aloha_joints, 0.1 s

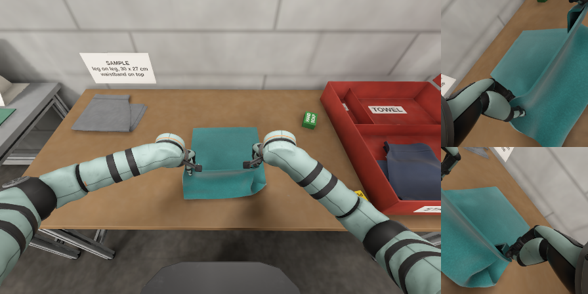R joints 30 27 -36 105 49 -101 73, 468 -121 909, -9 0 -100, 99 10 -9, 0, tips 11 42 102, 17 37 103, 3 46 107. L joints 47 38 -62 98 59 -82 82, 463 105 874, -19 0 -98, -97 17 18, 0, tips 14 -30 105, 18 -43 106, 4 -37 105. Torso joints 341. Base. Head 0 49. Camera 91 0 1466, 63 0 -78, 0 -100 0
[0.814, 0.670, -1.078, 1.706, 1.031, -1.431, 1.430, 0.00, 0.014, -0.030, 0.105, 0.018, -0.043, 0.106, 0.004, -0.037, 0.105, 0.523, 0.468, -0.630, 1.827, 0.855, -1.757, 1.283, 0.00, 0.011, 0.042, 0.102, 0.017, 0.037, 0.103, 0.003, 0.046, 0.107, 0.341, 0.000, 0.000, 0.000, 0.001, 0.848]

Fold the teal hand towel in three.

[0.835, 0.623, -1.082, 1.570, 1.061, -1.367, 1.337, 0.00, 0.019, -0.073, 0.079, 0.015, -0.016, 0.089, 0.005, -0.025, 0.096, 0.545, 0.399, -0.629, 1.711, 0.771, -1.784, 1.391, 0.00, 0.018, 0.072, 0.080, 0.015, 0.019, 0.091, 0.004, 0.029, 0.096, 0.341, 0.000, 0.000, 0.000, 0.003, 0.847]
